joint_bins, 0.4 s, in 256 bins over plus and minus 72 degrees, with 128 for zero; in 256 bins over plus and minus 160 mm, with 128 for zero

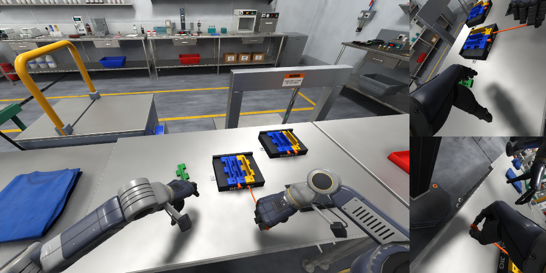R joints 94 63 -98 114 97 -81 -79, 303 -241 56, 8 0 -100, -12 99 -1, 1, tips 20 34 124, 20 57 125, 6 44 74, -10 40 66, -22 39 60. L joints 39 48 -84 122 37 -82 28, 381 17 95, 0 0 -100, -74 67 0, 96, tips 15 12 123, 21 -106 124, 4 -106 125, -13 -107 122, -28 -104 102. Torso joints 598. Base. Camera 116 -12 619, 76 -10 -64, -13 -99 0

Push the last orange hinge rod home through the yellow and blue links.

126 128 128 127 127 129 129 0 128 128 128 128 128 128 128 128 128 128 128 128 128 128 128 128 128 128 128 128 128 128 255 128 128 128 128 128 128 128 128 128 128 128 128 128 128 128 128 128 128 128
